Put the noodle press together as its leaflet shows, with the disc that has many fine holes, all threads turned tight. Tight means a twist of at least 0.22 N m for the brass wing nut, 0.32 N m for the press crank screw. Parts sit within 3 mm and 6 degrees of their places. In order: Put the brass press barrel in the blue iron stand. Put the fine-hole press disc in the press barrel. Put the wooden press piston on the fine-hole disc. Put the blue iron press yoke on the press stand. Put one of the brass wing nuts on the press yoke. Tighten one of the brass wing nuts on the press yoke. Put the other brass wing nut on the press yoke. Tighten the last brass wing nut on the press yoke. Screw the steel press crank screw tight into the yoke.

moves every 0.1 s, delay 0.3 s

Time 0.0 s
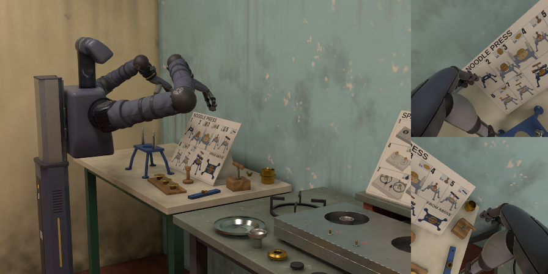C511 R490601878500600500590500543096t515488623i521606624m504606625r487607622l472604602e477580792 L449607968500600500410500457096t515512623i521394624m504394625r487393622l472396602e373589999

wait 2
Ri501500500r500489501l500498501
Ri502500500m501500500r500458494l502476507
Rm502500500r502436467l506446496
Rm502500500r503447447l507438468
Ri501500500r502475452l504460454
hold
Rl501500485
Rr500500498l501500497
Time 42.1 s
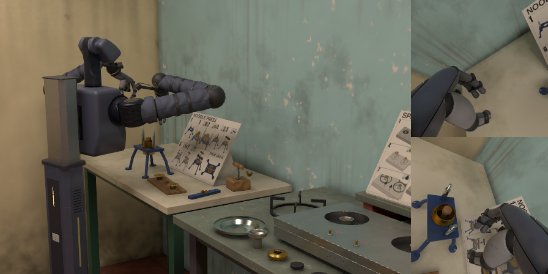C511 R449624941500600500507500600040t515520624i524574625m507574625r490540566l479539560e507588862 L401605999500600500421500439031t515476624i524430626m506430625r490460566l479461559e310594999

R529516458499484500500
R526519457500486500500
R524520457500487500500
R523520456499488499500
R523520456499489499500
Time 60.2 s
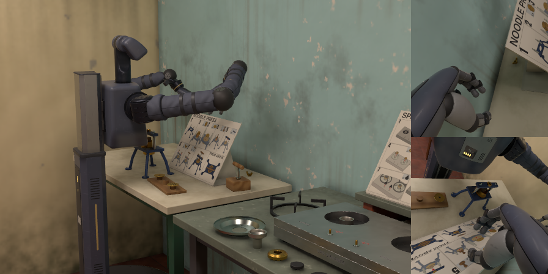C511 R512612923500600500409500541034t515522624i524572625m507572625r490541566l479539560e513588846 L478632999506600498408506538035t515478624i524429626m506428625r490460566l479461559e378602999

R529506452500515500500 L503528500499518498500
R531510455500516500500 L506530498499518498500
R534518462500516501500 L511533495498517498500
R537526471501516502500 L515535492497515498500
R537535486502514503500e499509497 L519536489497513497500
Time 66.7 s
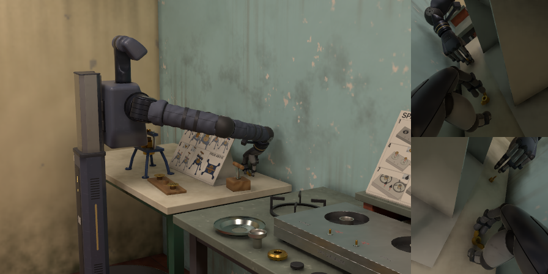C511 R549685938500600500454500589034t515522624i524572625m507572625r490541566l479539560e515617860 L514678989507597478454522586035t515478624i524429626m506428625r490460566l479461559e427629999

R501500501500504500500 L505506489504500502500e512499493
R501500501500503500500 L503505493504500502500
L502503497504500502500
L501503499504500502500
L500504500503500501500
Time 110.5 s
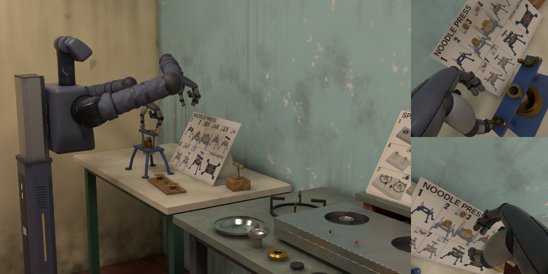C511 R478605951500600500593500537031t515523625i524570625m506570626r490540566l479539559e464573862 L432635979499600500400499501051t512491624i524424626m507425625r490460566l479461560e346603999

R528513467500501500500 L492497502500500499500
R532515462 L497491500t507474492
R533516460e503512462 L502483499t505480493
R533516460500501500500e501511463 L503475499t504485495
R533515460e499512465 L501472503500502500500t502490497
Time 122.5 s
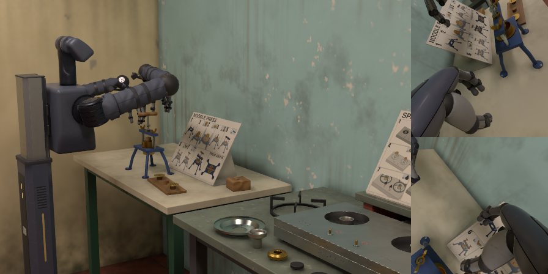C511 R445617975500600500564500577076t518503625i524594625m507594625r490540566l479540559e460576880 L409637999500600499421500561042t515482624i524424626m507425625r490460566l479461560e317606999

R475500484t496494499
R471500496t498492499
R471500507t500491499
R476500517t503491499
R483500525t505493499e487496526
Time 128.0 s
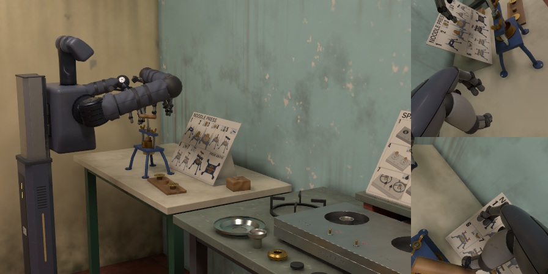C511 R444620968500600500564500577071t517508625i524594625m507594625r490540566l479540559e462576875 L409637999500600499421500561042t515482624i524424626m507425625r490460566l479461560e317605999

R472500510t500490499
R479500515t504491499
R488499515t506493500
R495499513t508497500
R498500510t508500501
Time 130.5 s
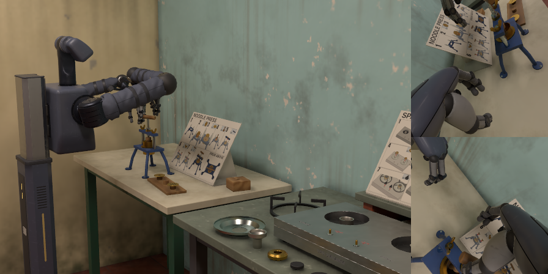C511 R430621975500600499563501578083t515496624i524594625m507594625r490540566l479540559e456575887 L409637999500600500421500561042t515482624i524424626m507425625r490460566l479461560e317606999

R501500499t510525500
R499500496e501495495
R498499495
R499492497t507518500
R501484500t505513500
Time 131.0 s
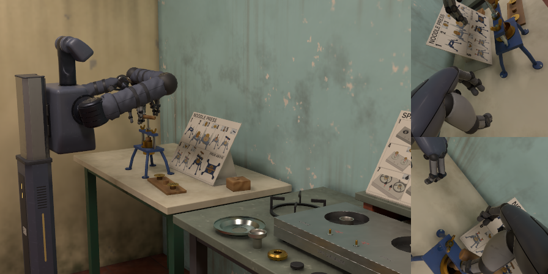C511 R430621973500600499563501578078t517501624i524594625m507594625r490540566l479540559e457575886 L409637999500600500421500561042t515482624i524424626m507425625r490460566l479461560e317606999

R504476500t501509500
R508472497t498502500
R519469488t493486500
R531470479t493483500
R540476473t494485500e512495464
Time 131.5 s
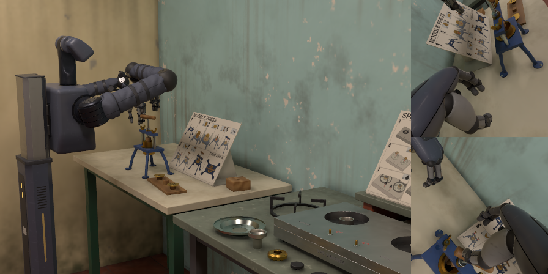C511 R430613972500600500564500577062t523518625i524594625m507594625r490540566l479540559e457571884 L409638999500600499421500561042t515482624i524424626m507425625r490460566l479461560e317606999

R543483471t497492499e512499462
R541488473e511504464
R537492475e509507469
R528495481e506505477
R518497488
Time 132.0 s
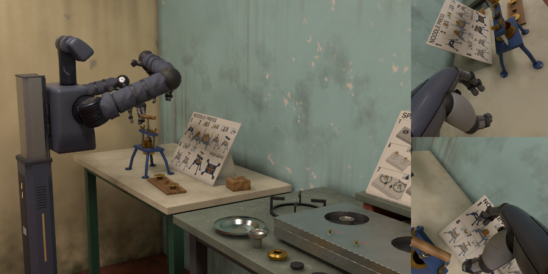C511 R450600958500600500564500577079t516500624i524594625m507594625r490540566l479540559e462569865 L409637999500600499421500561042t515482624i524424626m507425625r490460566l479461560e317605999

R508498495
R502499499
hold
hold
hold
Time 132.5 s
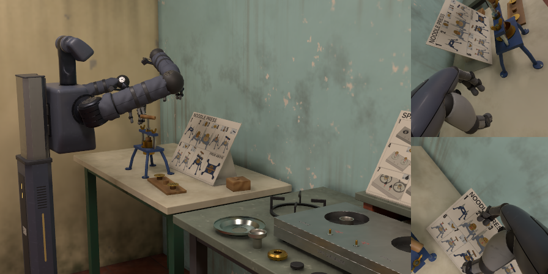C511 R459598952500600500564500577080t515499624i524594625m507594625r490540566l479540559e464571858 L409637999500600499421500561042t515482624i524424626m507425625r490460566l479461560e317605999

hold
hold
hold
hold
hold
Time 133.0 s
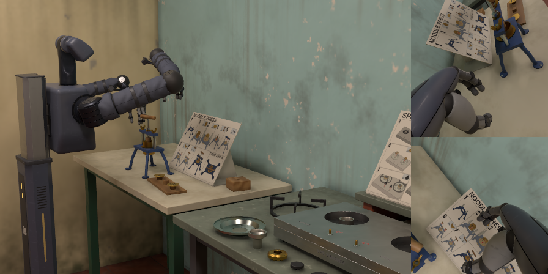C511 R459598952500600500564500577080t515499624i524594625m507594625r490540566l479540559e464571858 L409637999500600499421500561042t515482624i524424626m507425625r490460566l479461560e317605999

hold
hold
hold
hold
hold
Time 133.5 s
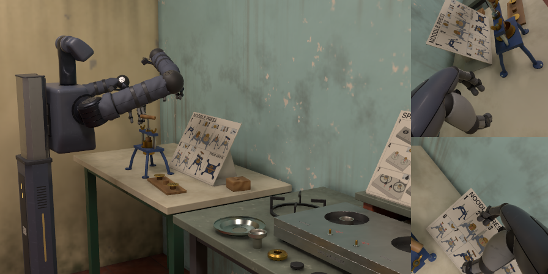C511 R459598952500600500564500577080t515499624i524594625m507594625r490540566l479540559e464571858 L409637999500600499421500561042t515482624i524424626m507425625r490460566l479461560e317605999

done
